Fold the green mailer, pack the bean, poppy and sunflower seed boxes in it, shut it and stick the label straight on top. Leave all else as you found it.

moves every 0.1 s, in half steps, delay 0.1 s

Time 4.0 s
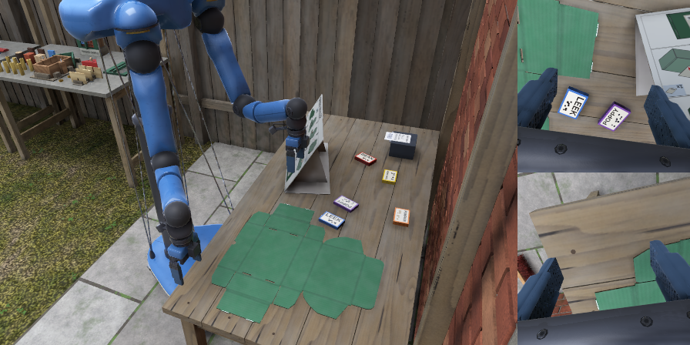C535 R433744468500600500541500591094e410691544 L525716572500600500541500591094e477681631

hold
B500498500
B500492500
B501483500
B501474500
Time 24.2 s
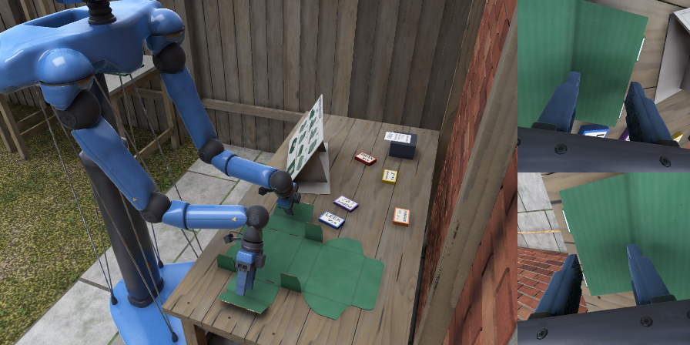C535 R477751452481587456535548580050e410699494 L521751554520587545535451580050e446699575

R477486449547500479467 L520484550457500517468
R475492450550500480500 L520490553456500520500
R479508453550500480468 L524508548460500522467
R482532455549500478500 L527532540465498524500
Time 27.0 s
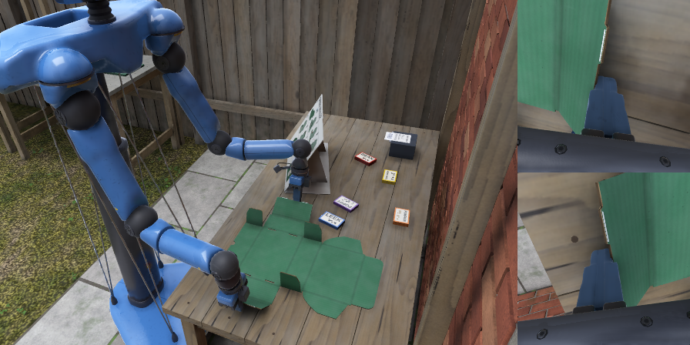C535 R473756443507598516539482590000e403699478 L526756562493598483540518590000e452700591

R512470530483500506500 L486470471517500494500
R514474533483500506500 L483474466519500493500
R517482539484500508500 L483482461519500493500
R518494540482502509500 L481492458521500492500
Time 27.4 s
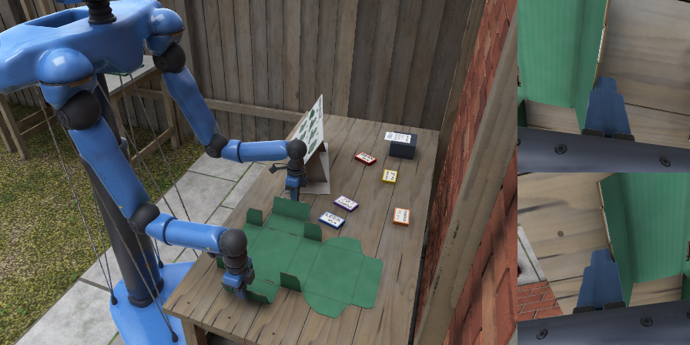C535 R476750450502600503540496592000e404700483 L523750556499600496540504592000e449700587

R516508537479502508500 L484508463521500492500
R512522528479500508500 L489522474519502493500
R501538502 L499536498512502496500
R490548480496500502500 L507548519504500498500
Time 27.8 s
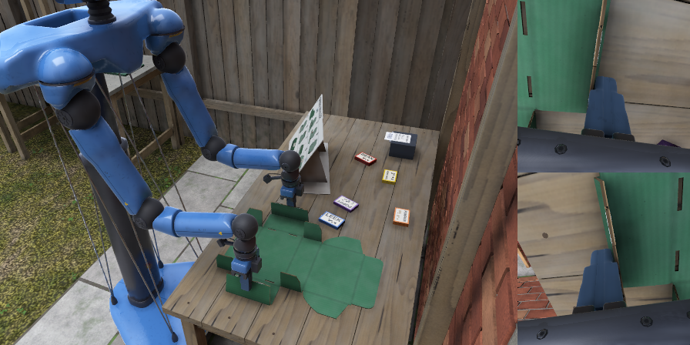C535 R479753456496599489540512591000e406700488 L520752550504599510540489591000e447700582

R488554477499500503500 L510558524502500499500
R497550486497500504500 L508574521505498502500
R508530498496500502500 L508536503505500497500
R506508508496500500500 L498508492
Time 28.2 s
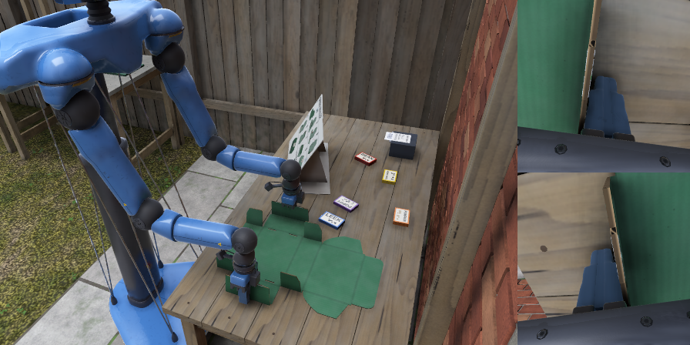C535 R477763452494599487540514591000e405700487 L522763553505599513540486591000e447701582

R504498512 L492498488502500499500
R501500511 L492498488
R504500509 L496498491
R505498511 L497498490
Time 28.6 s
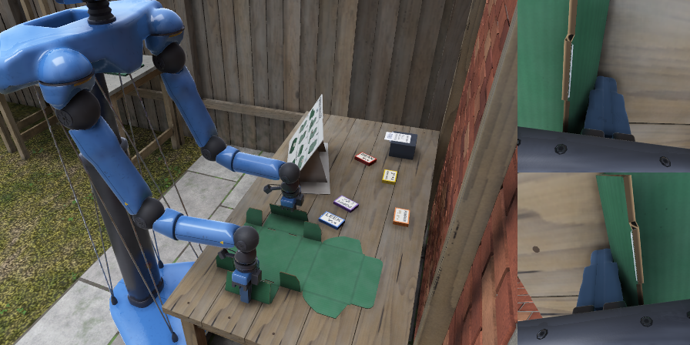C535 R478763454494599485540516590000e406700488 L521763552506599515540484590000e447700581

R506496513504500498500 L496496488496500502500
R506494513507500496500 L494494487492500502500
R507490514511500495500 L493490486488502504500
R507486514513500494500 L493486486487502506500
